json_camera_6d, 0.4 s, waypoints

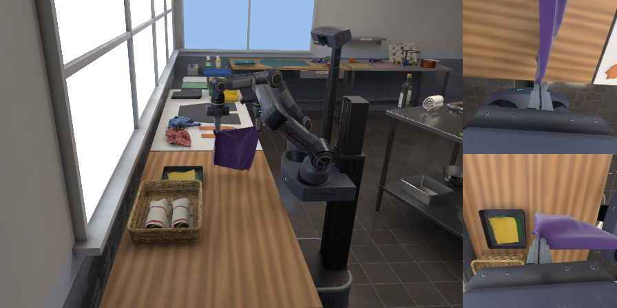R -70 -131 1941, -2 92 39, 99 -4 15, 2. L 135 -136 1954, -3 89 46, -7 -46 89, 2. Base. Camera 905, 2 -92 -39
{"right": {"position": [-0.070, -0.131, 1.941], "rotation": [-0.154, -0.392, 0.907, 0.988, -0.040, 0.150], "gripper": 0.002}, "left": {"position": [0.135, -0.136, 1.954], "rotation": [-0.997, 0.011, -0.077, -0.074, -0.457, 0.887], "gripper": 0.002}, "base": [0.000, 0.000, 0.000]}

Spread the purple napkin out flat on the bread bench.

{"right": {"position": [-0.064, -0.103, 1.927], "rotation": [-0.165, -0.386, 0.908, 0.986, -0.046, 0.159], "gripper": 0.004}, "left": {"position": [0.143, -0.108, 1.940], "rotation": [-0.997, 0.016, -0.074, -0.074, -0.460, 0.885], "gripper": 0.000}, "base": [0.000, 0.000, 0.000]}
